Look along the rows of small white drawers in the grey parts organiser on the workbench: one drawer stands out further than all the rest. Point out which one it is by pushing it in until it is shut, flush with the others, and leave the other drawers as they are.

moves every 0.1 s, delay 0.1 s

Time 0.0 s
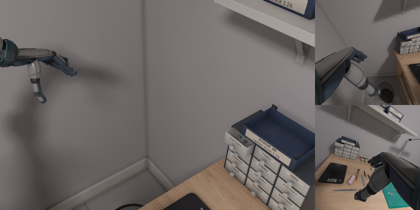C539 R482634314521591536593471520093t515490622i521603619m504605623r487605619l472601598e429628211 L435619428537593492447514416093t515510622i521397619m504395623r487394619l472398598e366655426

hold
Lt507496501i500497499m500499500
Lt534477501i501491496m500490498r500496499
Lt556447489i503477487m500481494r498486493l497496497
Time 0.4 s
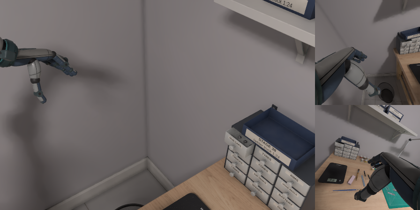C539 R482634314521591536593470520093t515490622i521603619m504605623r487605619l472601598e429628211 L435619427537593492447514416093t516509622i521396619m504395623r487394619l472398598e366655426

Lt552421469i505470479m500465482r497476485l494491493
Lt517412454i504473478m500469481r496470477l491485487
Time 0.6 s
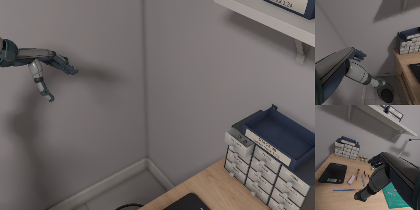C539 R482634314521591536593470520093t515490622i521603619m504605623r487605619l472601598e429628211 L435619427537593492447514416089t547490623i522387615m504386621r487390618l471398598e366655426

Lt487432459r497478480l491485485
Lt479463478i501497497m501491492r498493493l495494493
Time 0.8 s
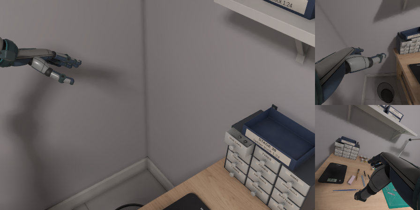C539 R482634314521591536593470520093t515490622i521603619m504605623r487605619l472601598e429628211 L435619427537593492447514416045t577421589i526364597m504359606r484366602l465387590e366655426

Lt487487493i501502502r499498498l498498498
Lt494502505i501510510m500517513r500507507l500502502
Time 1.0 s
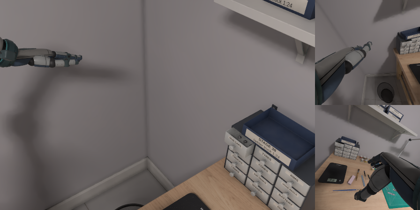C539 R482634314521591536593470520093t515490622i521603619m504605623r487605619l472601598e429628211 L435619428537593492447514416028t563401576i526361594m504355602r483361596l461382584e366655426

Lt491511514i502513511m500572521r503550522l502521515
Lt483518517i502523517m501608488r507597503l511562515
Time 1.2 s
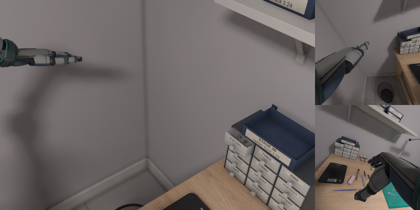C539 R482634314521591536593470520093t515490622i521603619m504605623r487605619l472601598e429628211 L435619427537593492447514416023t559399576i527365598m505357604r483363598l461383585e366655426

Lt477519513m501595459r508599473l517580490
Lt483513507m501550457r507564456l516567469
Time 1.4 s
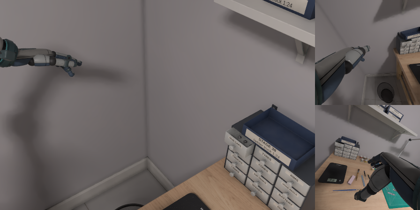C539 R482634314521591536593470520093t515490622i521603619m504605623r487605619l472601598e429628211 L435619427537593492447514416000t551408588i528376607m504420623r484409620l465405600e366655426

Lt490507502i500506503r504523462l511532464
Lt497503501m500503491l507508480
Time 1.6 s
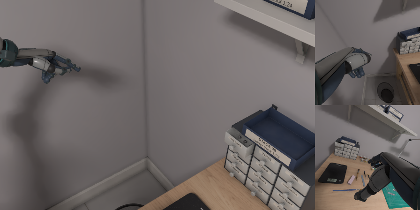C539 R482634314521591536593470520093t515490622i521603619m504605623r487605619l472601598e429628211 L435619427537593492447514416000t535419594i529387615m505469582r491471582l478467579e366655426

Lt499502500m500501493r500502490l502502491
L505504498501500499500r500501497l501501497
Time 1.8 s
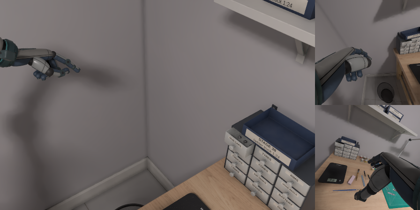C539 R482634314521591536593470520093t515490622i521603619m504605623r487605619l472601598e429628211 L435619427537593492447514416000t533421595i529389615m505470580r492473572l480471568e366655426

L514511495502500498500r500500498
L524518493503500497500l501500499
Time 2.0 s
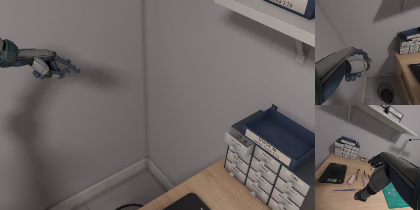C539 R481634314521591536593470520093t515490622i521603619m504605623r487605619l472601598e429628211 L435619427538592493447515416000t533421594i529389616m505471575r492474569l481472565e366656426

L531524490504500496500
L536528488505499495500
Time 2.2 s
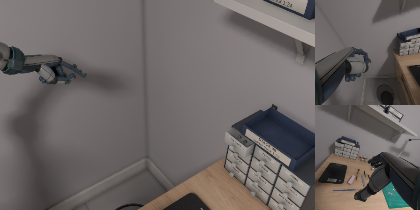C539 R481634314521591536593470520093t515490622i521603619m504605623r487605619l472601598e429628211 L441623426540592495448518417000t533422595i529389616m505471574r492474569l481472565e366658427

L539531487505499494500
L540531487505500494500
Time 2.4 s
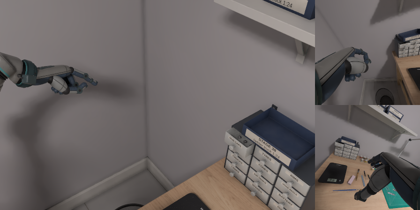C539 R482634314521591536593470520093t515490622i521603619m504605623r487605619l472601598e429628211 L449629423543590499449523417000t533422595i529389616m505471574r492474568l481472564e366661427

L541531488505500494500
L541531488505500494500
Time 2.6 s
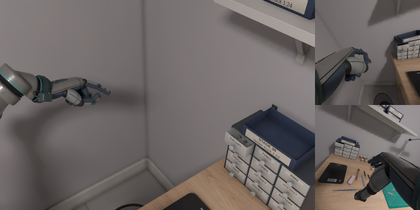C539 R482634314521591536593470520093t515490622i521603619m504605623r487605619l472601598e429628211 L458636420547588502450528418000t533422595i529389616m505471574r492474568l481472564e367663427

L541531489505500494500
L542531489505500494500
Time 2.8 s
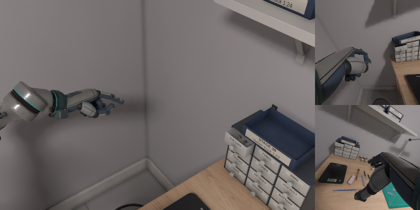C539 R482634314521591536593470520093t515490622i521603619m504605623r487605619l472601598e429628211 L467642418550586506451534419000t533422595i529389616m505471574r492474568l481472564e368663428

L542530490505499494500
L543530492505499494500e521494499
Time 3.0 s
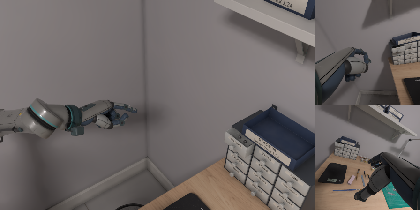C539 R482634314521591536593470520093t515490622i521603619m504605623r487605619l472601598e429628211 L476649415554584509453539421000t533422595i529389616m505471574r492474568l481472564e370662428

L544531492506500494500e525494498
L544530494506500494500e527494497
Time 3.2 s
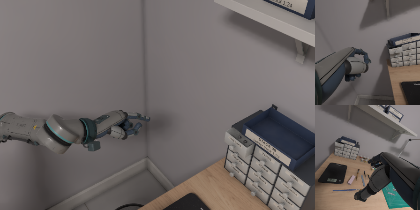C539 R482634314521591536593470520093t515490622i521603619m504605623r487605619l472601598e429628211 L488657413558580514455545423000t533422595i529389616m505471574r492474568l481472564e378660427

L544529495505499494500
L544529497505499494500
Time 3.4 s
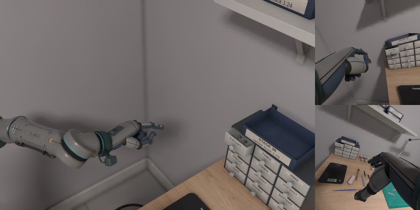C539 R482634314521591536593470520093t515490622i521603619m504605623r487605619l472601598e429628211 L496662412560578516457549425000t533422595i529389616m505471574r492474568l481472564e381659427

L546529499506499494500
L547527501505499493500
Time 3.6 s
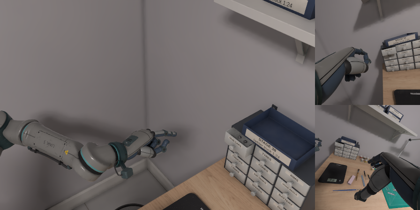C539 R482634314521591536593470520093t515490622i521603619m504605623r487605619l472601598e429628211 L505669411563575519459554426000t533422595i529389616m505471574r492474568l481472564e388658425

L547526504505499493500
L546523508505499494500
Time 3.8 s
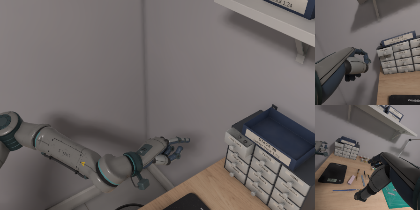C539 R482634314521591536593470520093t515490622i521603619m504605623r487605619l472601598e429628211 L518676411567570523463559429000t533422595i529389616m505471574r492474568l481472564e400656421

L543519512505499495500
L534514514504499495500e526508488
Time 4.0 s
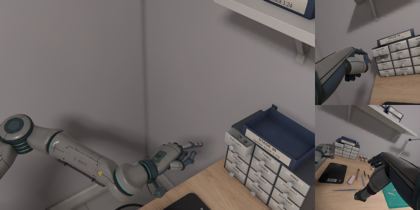C539 R482634314521591536593470520093t515490622i521603619m504605623r487605619l472601598e429628211 L526680412569568525464562430000t533422595i529389616m505471574r492474568l481472564e404657419

L526509514504500496500
L515504511502500497500
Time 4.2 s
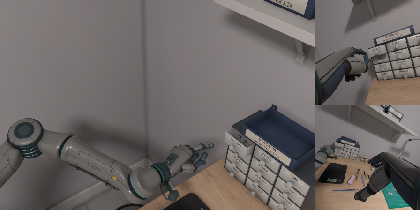C539 R482634314521591536593470520093t515490622i521603619m504605623r487605619l472601598e429628211 L534683414571565528467566433000t533422595i529389616m505471574r492474568l481472564e410658416

L506500506
L501498502500499499500
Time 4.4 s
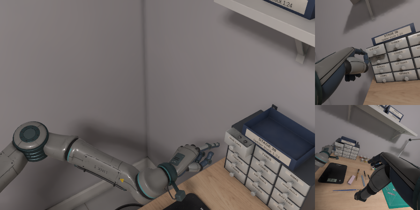C539 R482635314521591536593470520093t515490622i521603619m504605623r487605619l472601598e429628211 L538685417573563528468568434000t533422595i529389616m505471574r492474568l481472564e413659415

hold
hold
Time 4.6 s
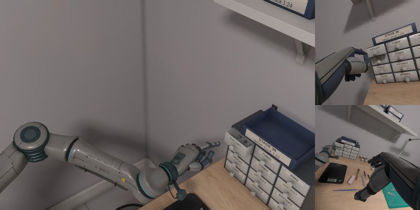C539 R482634314521591536593470520093t515490622i521603619m504605623r487605619l472601598e429628210 L538684417573562529468568434000t533422595i529389616m505471574r492474568l481472564e413659415

L507500503
L517500507
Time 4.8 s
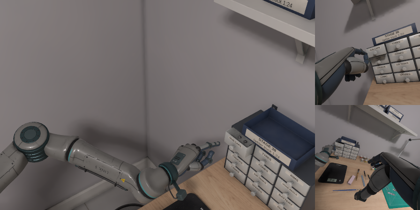C539 R482634314521591536593470520093t515490622i521603619m504605623r487605619l472601598e429628210 L538684417573562529468568434000t533422595i529389616m505471574r492474568l481472564e413659415

L520500510
L517500510
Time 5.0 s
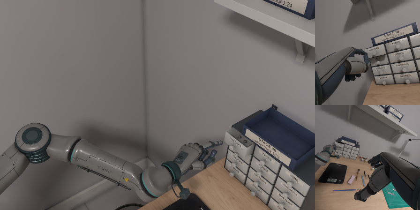C539 R481634314521591536593470520093t515490622i521603619m504605623r487605619l472601598e429628210 L542684419573562529469568434000t533422595i529389616m505471574r492474568l481472564e416659413

L514500510
L513499510
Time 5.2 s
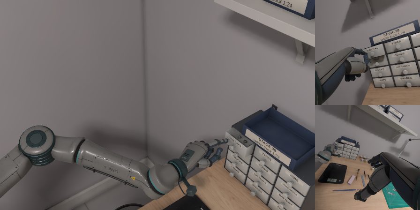C539 R482635314521591536593471520093t515490622i521603619m504605623r487605619l472601598e429628211 L546684421573562529468568434000t533422595i529390616m505471574r492474568l481472564e419659411

L513500510
L512501509
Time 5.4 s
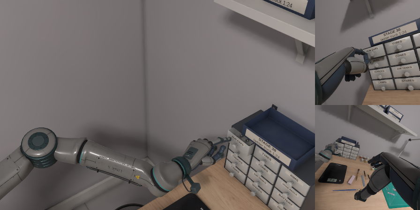C539 R481634314521591536593470520093t515490622i521603619m504605623r487605619l472601598e429628211 L549684423573562529469568434000t533422595i528392617m505471574r492474568l481472564e422660408

L509501507i501498499
L507501505i501498499
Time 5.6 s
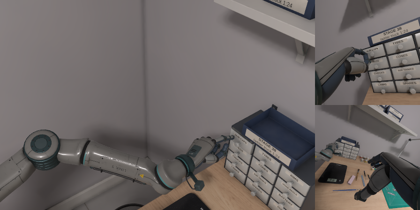C539 R482634314521591536593470520093t515490622i521603619m504605623r487605619l472601598e429628211 L551684425573562529469568434000t533422595i529391616m505471574r492474568l481472564e423660407

L505501504
Li501496498
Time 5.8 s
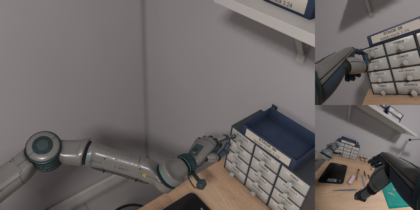C539 R481634314521591536593470520093t515490622i521603619m504605623r487605619l472601598e429628211 L552683425573561529469568434000t533422595i528392617m505471574r492474568l481472564e424660406

hold
Li502493497
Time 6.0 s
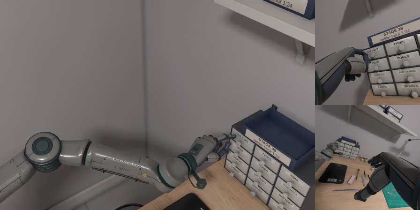C539 R481634314521591536593470520093t515490622i521603619m504605623r487605619l472601598e429628211 L552683425574561530470569434000t533422595i528394617m505471574r492474568l481472564e424660406

hold
L498503499i502492496
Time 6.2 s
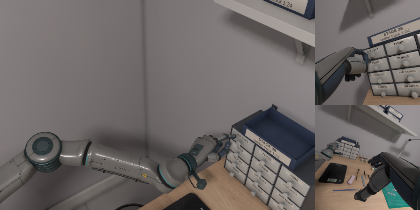C539 R481634314521591536593470520093t515490622i521603619m504605623r487605619l472601598e429628211 L552683425574561530470569434000t533422595i528394617m505471574r492474568l481472564e424660406

L490503493
L478499484i501496498
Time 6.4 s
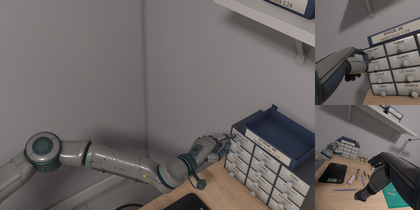C539 R481634314521591536593470520093t515490622i521603619m504605623r487605619l472601598e429628210 L552684425574561530470569434000t533422595i529390615m505471574r492474568l481472564e423660407

L467494476i500502501
L462491473i499504502e474497519
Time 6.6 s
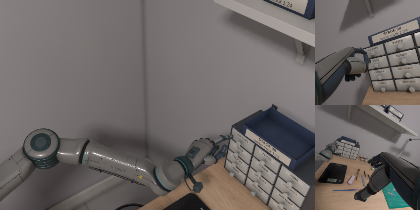C539 R482635314521591536593471520093t515490622i521603619m504605623r487605619l472601598e429628210 L548684422573562529469568434000t533422595i530386613m505471574r492474568l481472564e420659410

L463489473
L467487475
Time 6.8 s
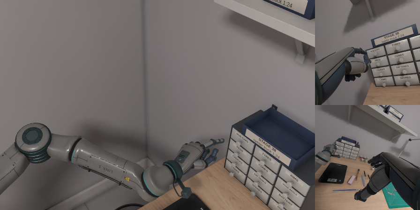C539 R481634314521591536593470520093t515490622i521603619m504605623r487605619l472601598e429628210 L539682417573562529469568434000t533422595i530388614m505471574r492474568l481472564e414658414

L474486480
L483489488
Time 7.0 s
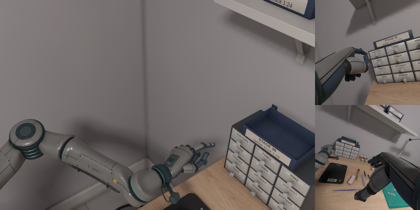C539 R482634314521591536593471520093t515490622i521603619m504605623r487605619l472601598e429628211 L532680411573562529469568434000t533422595i529390615m505471574r492474568l481472564e410657417

L493495495
hold
